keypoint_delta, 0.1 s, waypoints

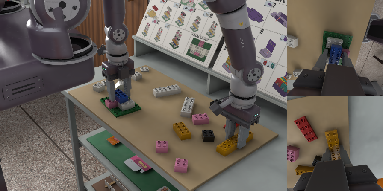R 256 611 808, 0 100 1, 64 1 -77, 31. L -86 588 1033, 0 100 0, -86 0 -51, 48. Base. Camera 639, 0 50 87, 100 1 0

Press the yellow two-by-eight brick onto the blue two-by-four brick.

R500500500520500477480500523 L500498499500500502500500502 B501500500
